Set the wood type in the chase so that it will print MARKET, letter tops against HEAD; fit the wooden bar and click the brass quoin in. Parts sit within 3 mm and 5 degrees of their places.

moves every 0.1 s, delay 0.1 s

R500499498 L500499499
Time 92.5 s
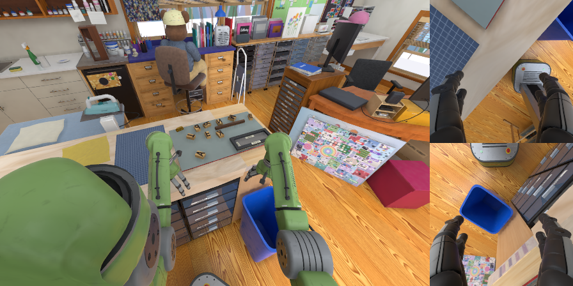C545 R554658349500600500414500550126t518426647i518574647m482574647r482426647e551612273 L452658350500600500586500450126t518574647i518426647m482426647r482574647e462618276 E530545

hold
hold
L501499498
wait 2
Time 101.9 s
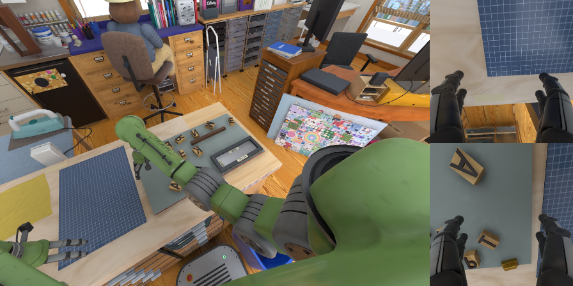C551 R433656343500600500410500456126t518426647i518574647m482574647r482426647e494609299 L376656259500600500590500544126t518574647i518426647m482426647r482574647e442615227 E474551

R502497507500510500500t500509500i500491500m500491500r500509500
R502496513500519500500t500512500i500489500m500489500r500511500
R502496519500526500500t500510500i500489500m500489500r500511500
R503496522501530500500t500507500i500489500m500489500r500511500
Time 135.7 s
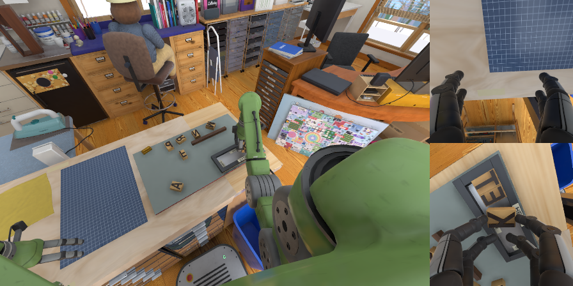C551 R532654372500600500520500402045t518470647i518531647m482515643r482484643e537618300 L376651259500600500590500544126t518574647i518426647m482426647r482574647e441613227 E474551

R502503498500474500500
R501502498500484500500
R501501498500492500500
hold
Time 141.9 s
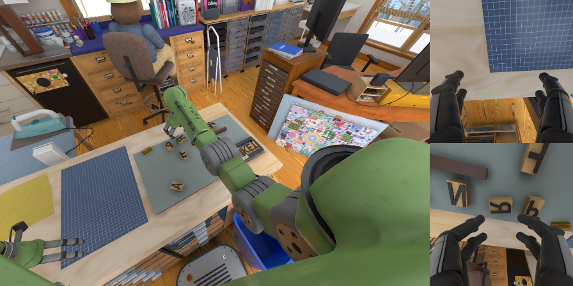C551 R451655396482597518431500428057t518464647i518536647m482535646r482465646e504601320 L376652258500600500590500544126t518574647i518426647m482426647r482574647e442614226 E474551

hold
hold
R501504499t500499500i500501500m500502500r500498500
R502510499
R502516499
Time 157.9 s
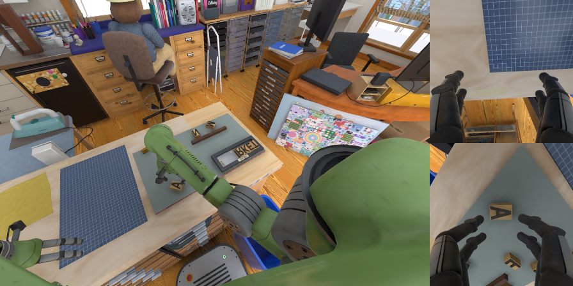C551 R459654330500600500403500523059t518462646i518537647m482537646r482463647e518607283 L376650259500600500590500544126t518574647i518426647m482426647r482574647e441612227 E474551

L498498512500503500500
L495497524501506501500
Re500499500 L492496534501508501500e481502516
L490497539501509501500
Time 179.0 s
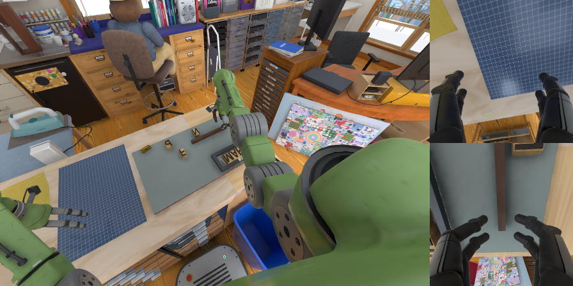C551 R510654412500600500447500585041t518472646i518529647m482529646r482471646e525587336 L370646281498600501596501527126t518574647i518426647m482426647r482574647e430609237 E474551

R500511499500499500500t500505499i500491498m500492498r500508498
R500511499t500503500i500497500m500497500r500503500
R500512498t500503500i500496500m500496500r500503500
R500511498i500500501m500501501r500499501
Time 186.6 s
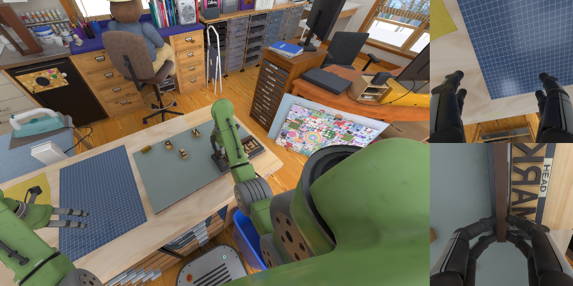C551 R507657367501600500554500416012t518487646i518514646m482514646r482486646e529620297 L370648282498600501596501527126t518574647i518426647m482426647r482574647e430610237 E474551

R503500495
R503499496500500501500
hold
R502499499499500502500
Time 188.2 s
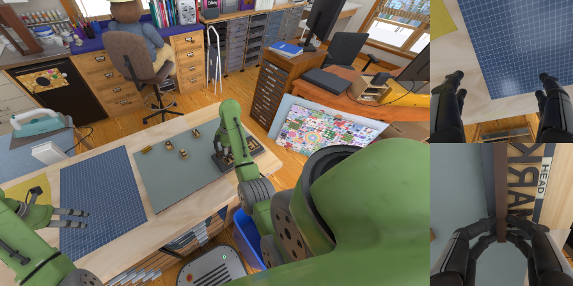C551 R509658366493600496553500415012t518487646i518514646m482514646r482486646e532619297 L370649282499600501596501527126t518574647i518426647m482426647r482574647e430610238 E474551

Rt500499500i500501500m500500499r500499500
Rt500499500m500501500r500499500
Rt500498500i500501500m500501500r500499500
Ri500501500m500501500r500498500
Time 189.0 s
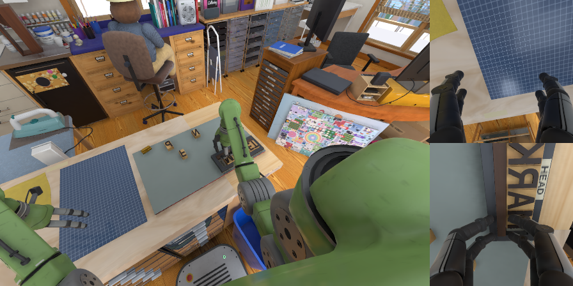C551 R510658366493600496553500415026t518479647i518521646m482521647r482479646e532619297 L370648282498600501596501527126t518574647i518426647m482426647r482574647e430610237 E474551

hold
hold
R501495499t500495499i500505500m500505500r500494500
R500490499t500489499i500510500m500511500r500489500
R495486500500502501500
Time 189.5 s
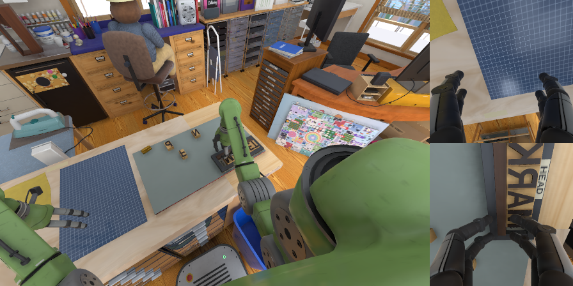C551 R510657366493600496553500415034t518475647i518525646m482524647r482476646e532618297 L370649282498600501596501527126t518574647i518426647m482426647r482574647e430610237 E474551

R486483501499505502500
R474484503499510503500
R462488504498515504500
R451493506498519505500
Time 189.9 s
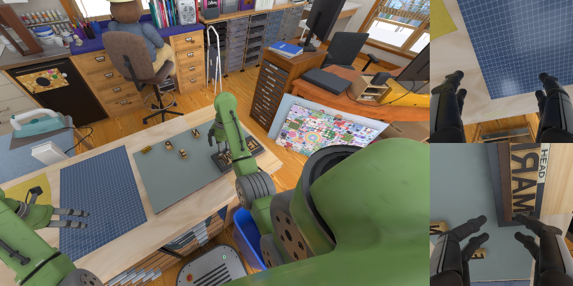C551 R501651367490599496543501410049t518467646i518532647m482532647r482468646e530613299 L369648282498600501596501527126t518574647i518426647m482426647r482574647e430610238 E474551

R445498506498521506500
R443499506499522507500
R443499506500523507500
R443499506500523508500
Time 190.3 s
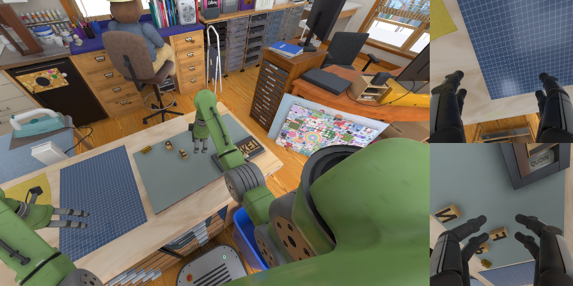C551 R477650370481598497514500401049t518467646i518532647m482533647r482468646e522610304 L370649282498600501596501527126t518574647i518426647m482426647r482574647e430610237 E474551

R443499506501523508500
R443500506502523507500
R443500506502523507500
R442499505503523508500
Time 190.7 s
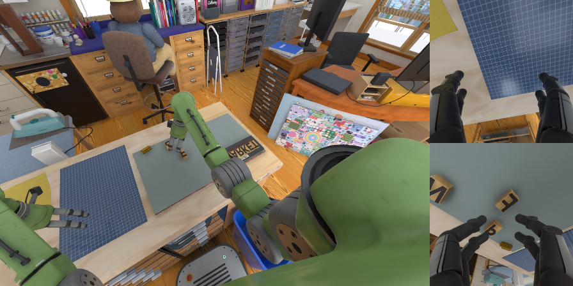C551 R452650373472596506480500402049t518467646i518532647m482533647r482468646e513609307 L370648282498600501596501527126t518574647i518426647m482426647r482574647e430610237 E474551

R442499505504522507500
R442500506504523507500
R444501506505523507500
R449503505505520506500
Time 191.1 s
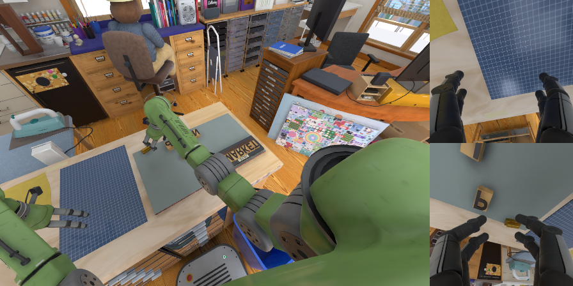C551 R427650376468593519448500414049t518467646i518532647m482533647r482468646e501606308 L370649281498600501596501527126t518574647i518426647m482426647r482574647e430610237 E474551

R456503504504517505500
R469502503504513504500
R482501501503508503500
R493501500
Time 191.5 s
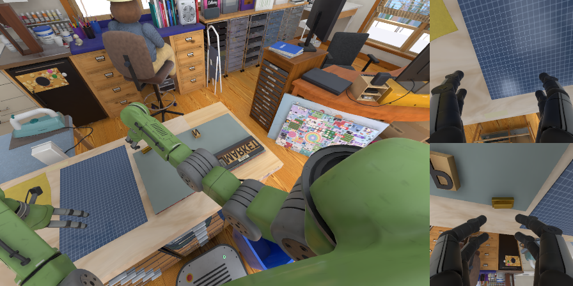C551 R410652378469590531430500428049t518467646i518532647m482533647r482468646e490601309 L370649281499600501596501527126t518574647i518426647m482426647r482574647e431610237 E474551

R500500500501501501500
hold
hold
hold
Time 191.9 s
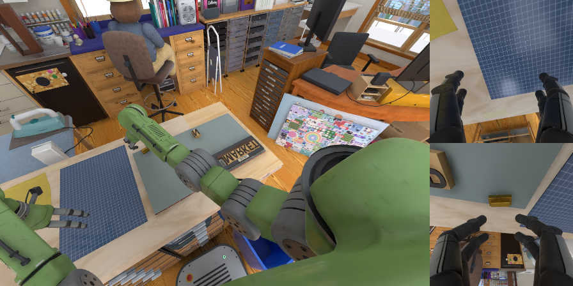C551 R409652378468589532429500429049t518467646i518532647m482533647r482468646e488601309 L370649281499600501596501527126t518574647i518426647m482426647r482574647e430610237 E474551

hold
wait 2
R503498500
hold
hold
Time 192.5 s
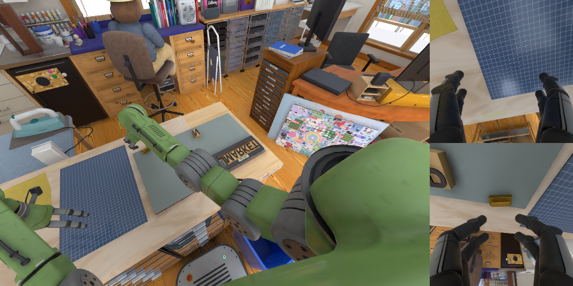C551 R409652378468589532429500429049t518467646i518532647m482533647r482468646e488601309 L370649281499600501596501527126t518574647i518426647m482426647r482574647e430610237 E474551

hold
R502505499
R503510499
R503516500
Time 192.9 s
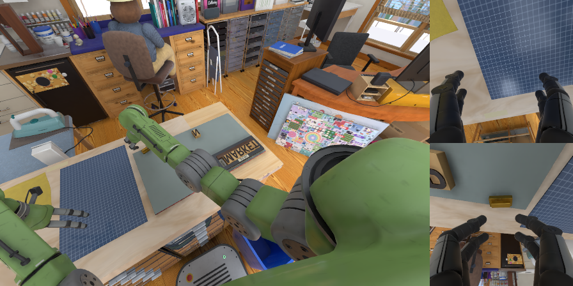C551 R409654378468589532429500429049t518467646i518532647m482533647r482468646e488601309 L370649281499600501596501527126t518574647i518426647m482426647r482574647e430610237 E474551

R502518500
R502517500
R502513499
R502506499
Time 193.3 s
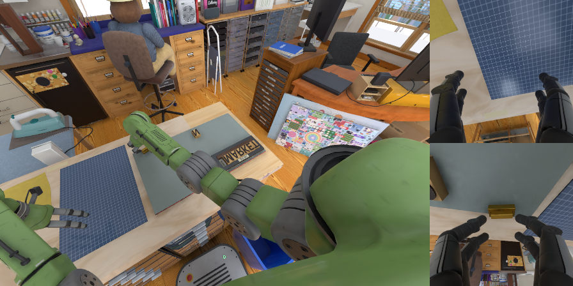C551 R409661379468589532429500429049t518467646i518532647m482533647r482468646e489603308 L370649281499600501596501527126t518574647i518426647m482426647r482574647e430610237 E474551

hold
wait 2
Rt500505500i500495500m500494500r500505500
Rt500510500i500489500m500489500r500511500
Rt500511500i500488500m500488500r500511500
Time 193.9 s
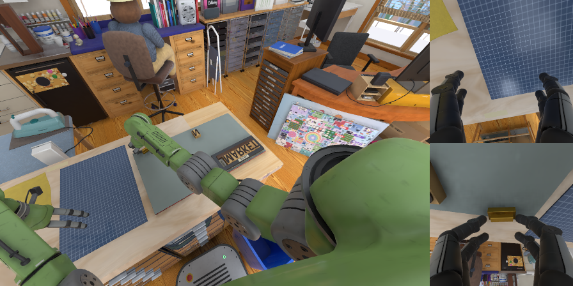C551 R409662378468589532429500429047t518468646i518531647m482532647r482469646e489604308 L370649281499600501596501527126t518574647i518426647m482426647r482574647e430610237 E474551

Rt500505501i500499500m500496500r500504501
Rt500501499i500495498m500498499r500501499
Rt500505497i500490496m500494497r500505497
Rt500507497i500486495m500491496r500509496
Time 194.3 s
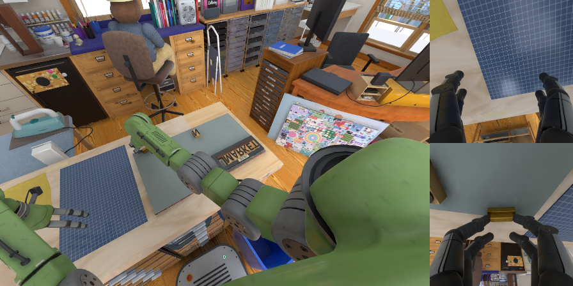C551 R409662378468589532429500429037t518474647i518527647m482522646r482478646e489604308 L370649281499600501596501527126t518574647i518426647m482426647r482574647e430610237 E474551

Ri500488497r500507498
R502495500t500510498i500486497m500494499r500506499
R502490499
R502483499
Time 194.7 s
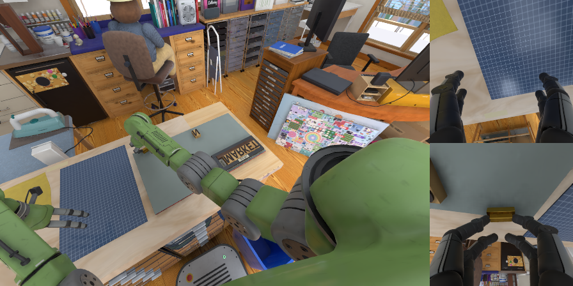C551 R410661379468589532429500429036t518474646i518526647m482513643r482486643e489604308 L370649281499600501596501527126t518574647i518426647m482426647r482574647e430610237 E474551

R504477498500499500500i500485496
R511474497500496500500
R522479494500492500500
R536487491500486500500
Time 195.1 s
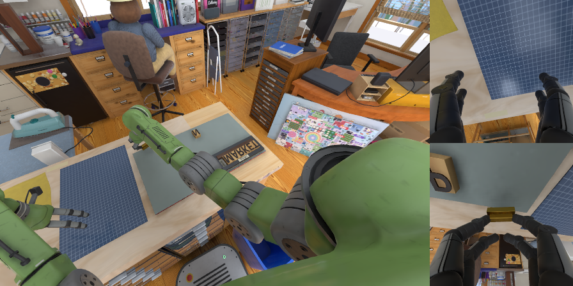C551 R413652378467589531432500427035t518474646i518526647m482511643r482488643e491603308 L370649281499600501596501527126t518574647i518426647m482426647r482574647e431610237 E474551

R549494488500481500500
R558499486500478500500
R561500485499476500500
R562500485499476500500
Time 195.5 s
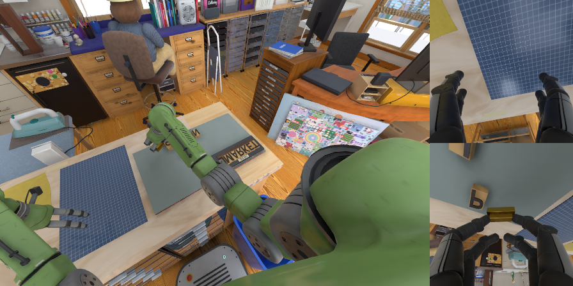C551 R433650372459589522455501411035t518474646i518526647m482511643r482488643e505612303 L370649281499600501596501527126t518574647i518426647m482426647r482574647e430610237 E474551

R562500485499476499500
R562501484499475499500
R561501484499475499500
R562501484499475499500
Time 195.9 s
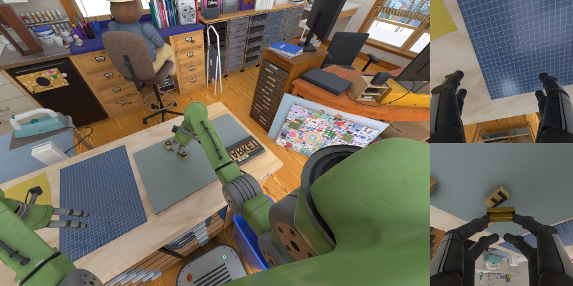C551 R459650365454589506489501401035t518474646i518526647m482511643r482488643e521617298 L370649282499600501596501527126t518574647i518426647m482426647r482574647e430610237 E474551

R562500485499475500500
R561501485499475500500
R561502484499475499500
R558503485499477499500
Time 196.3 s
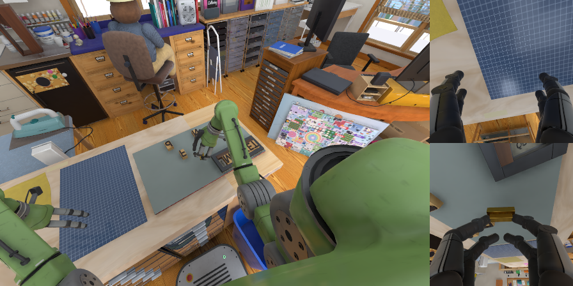C551 R484650359455589490525501403035t518474646i518526647m482511643r482488643e531616294 L370648282499600501596501527126t518574647i518426647m482426647r482574647e430610237 E474551

R552504487499479499500
R540504489499483499500
R527503492499489499500
R515502495499494499500
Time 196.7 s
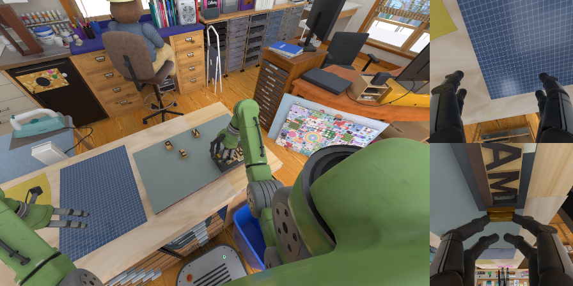C551 R504651354460589478550501413035t518474646i518526647m482511643r482488643e536612292 L369648282499600501596501527126t518574647i518426647m482426647r482574647e429610238 E474551

hold
R502500499500499500500
R501499499
hold
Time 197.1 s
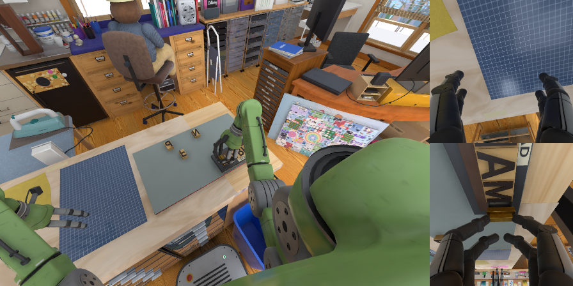C551 R507652353461589476553500415035t518474646i518526647m482511643r482488643e537610292 L370648282498600501596501527126t518574647i518426647m482426647r482574647e430610237 E474551

hold
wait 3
R499500499
hold
R500499499
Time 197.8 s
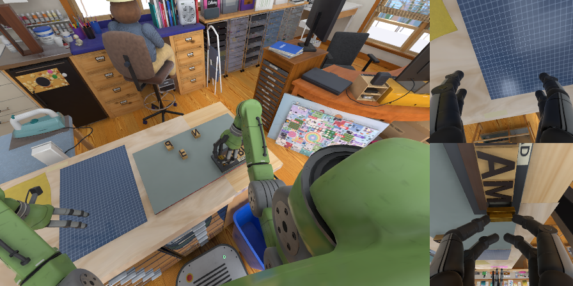C551 R506652353461589476553500415035t518474646i518526647m482511643r482488643e537610292 L370648282498600501596501527126t518574647i518426647m482426647r482574647e430610237 E474551

hold
hold
R501502501497501498500
R501505502494501497500
R501506503494501497500
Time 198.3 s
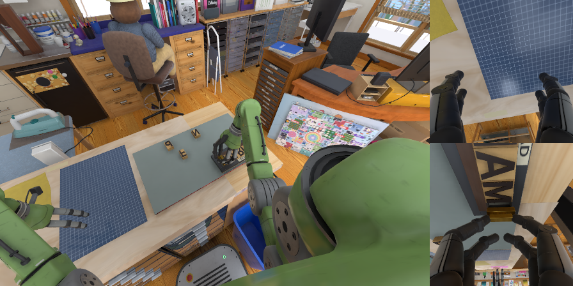C551 R506653353462589474552497415035t518474646i518526647m482511643r482488643e537610293 L370648282498600501596501527126t518574647i518426647m482426647r482574647e430610238 E474551

R501505502495500497500
R501503501497500498500
R501502501
R501501501
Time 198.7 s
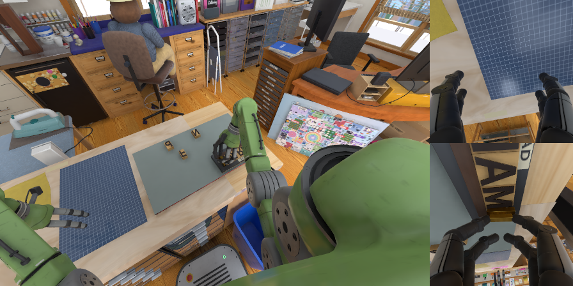C551 R507655354465588468552489415035t518474646i518526647m482511643r482488643e536607297 L370649282498600501596501527126t518574647i518426647m482426647r482574647e430610237 E474551

R500501502
R500502501503500501500e501501498 Le499501501
R501504499505500502500
R502505497506500503500
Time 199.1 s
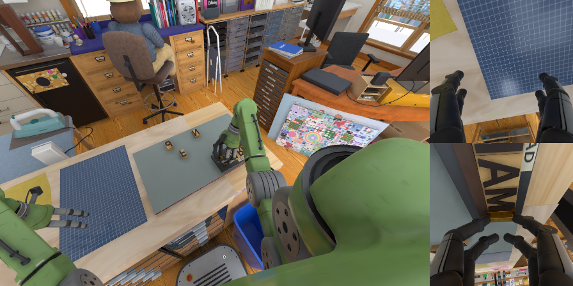C551 R507656355464588470552492415035t518475646i518526647m482511643r482488643e536608298 L370649282499600501596501527126t518574647i518426647m482426647r482574647e430610238 E474551

R502504497505500504500
R501502498504500503500
R501501498
hold
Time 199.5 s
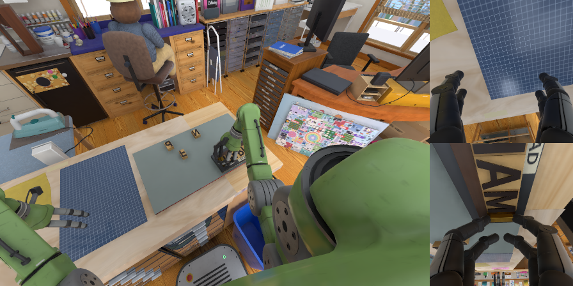C551 R507658354461589476552500415035t518475646i518526647m482511643r482488643e537613294 L370649282499600501596501527126t518574647i518426647m482426647r482574647e429611238 E474551

hold
hold
Rt500504499i500492498
Rt500499500i500499500
Ri500501500m500501500r500499500
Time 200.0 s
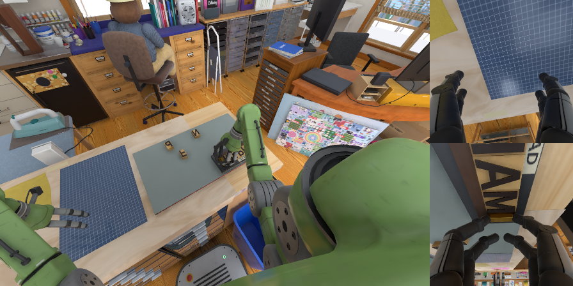C551 R507658354461589476552500415036t518475647i518526647m482511643r482488643e537613293 L370649282498600501596501527126t518574647i518426647m482426647r482574647e430610238 E474551

Rt500499500i500502500m500502500r500498500
Rt500498500i500502500m500503500r500497500
Rt500497500i500503500m500504500r500496500
Rt500494500i500504500m500513502r500488502
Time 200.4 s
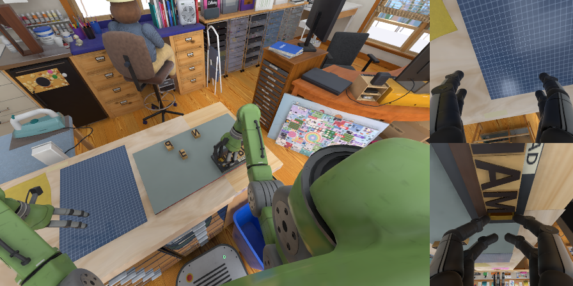C551 R507658354461589476552500415040t518472647i518529647m482513643r482486643e537613293 L370649282498600501596501527126t518574647i518426647m482426647r482574647e430611238 E474551

Ri500502500m500514503r500487503
Rm500512503r500488503
Rt501500500m500507502
R500498499t501502500m500504501r500496501
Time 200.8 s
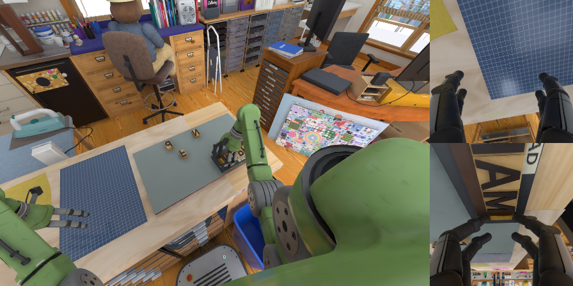C551 R507658354461589476552500415048t518467647i518531647m482527646r482472646e537613293 L370649282498600501596501527126t518574647i518426647m482426647r482574647e430610238 E474551

R500496499i500500499
R500495499502500497500t500501500
R499497498505500492500m500501500
R498498497510500485500
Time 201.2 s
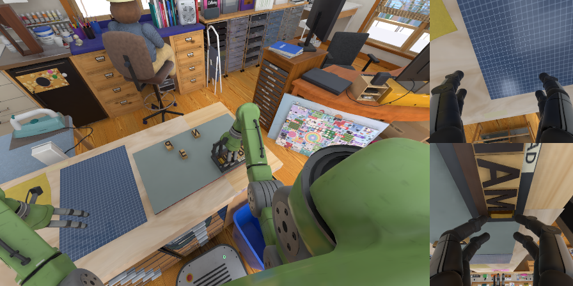C551 R507657354464591478552500415046t519469647i518531646m482530647r482470647e537613293 L369649282498600501596501527126t518574647i518426647m482426647r482574647e429610237 E474551

R496499496514499478500
R496499495514499477500
R497500496511499481500
R498500497507499488500
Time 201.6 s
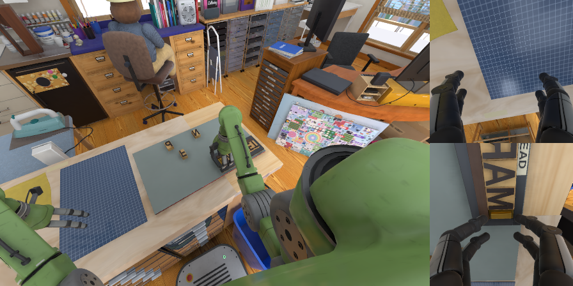C551 R506657354492600496553501415046t519469647i518531646m482530647r482470647e534617287 L370649282498600501596501527126t518574647i518426647m482426647r482574647e430611238 E474551

R500499499503500494500
hold
hold
R501500499
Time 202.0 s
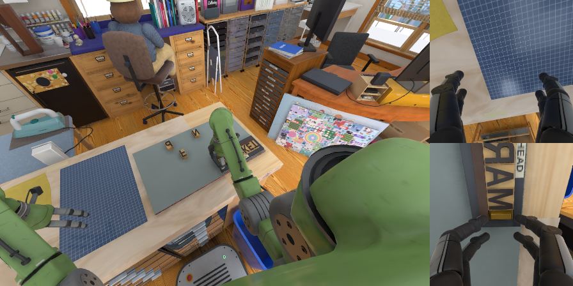C551 R506657353501600500553500415046t519469647i518531646m482530647r482470647e532618285 L370649282499600501596501527126t518574647i518426647m482426647r482574647e430610238 E474551

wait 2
Rt500503500i500498500m500497500r500503500
Rt500508500i500492500m500491500r500508500
Rt500512500i500489500m500488500r500512500
Rt500512500i500489500m500488500r500512500
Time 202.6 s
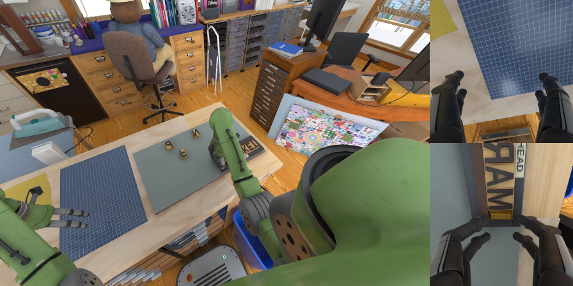C551 R506657353500600500553500415040t519473647i518529646m482527647r482473647e532618285 L370649282499600501596501527126t518574647i518426647m482426647r482574647e430611238 E474551

Rt500505500i500490500m500494500r500505500
Rt500504500i500496500m500495500r500505500
Rt500501500i500499500r500502500
Rt500506498i500494498m500491497r500509497
